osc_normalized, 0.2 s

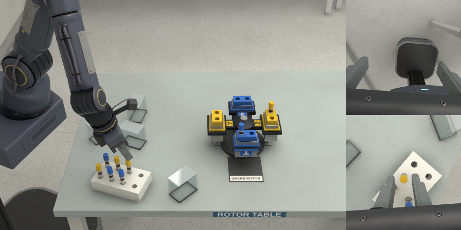R 28 -525 120, 25 -21 -95, -63 -77 0, 26. L 434 186 362, 0 0 -100, 0 -100 0, 110. Base. Camera -719 -1106 1015, 67 38 -64, 45 -89 -5

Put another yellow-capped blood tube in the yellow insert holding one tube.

[0.003, 0.002, -0.098, 0.000, 0.000, 0.000, 0.52, 0.000, 0.000, 0.000, 0.000, 0.000, 0.000, -1.00, 0.000, 0.000, 0.000]
